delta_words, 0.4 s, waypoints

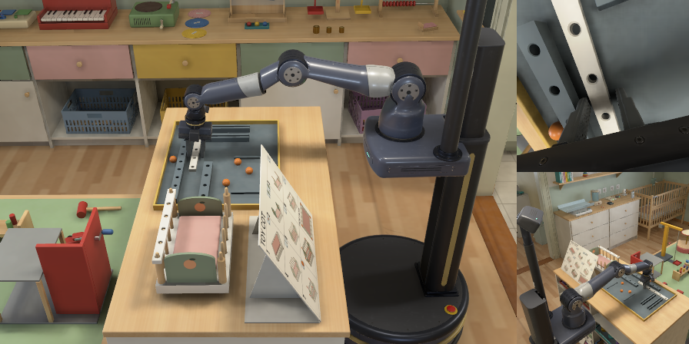R -245 1174 1768, -7 100 0, 100 7 -2, 37. Base. Camera 1196, -1 58 81, 100 2 0

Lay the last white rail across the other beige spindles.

R right 0 tipleft 1 close 37 B500500500
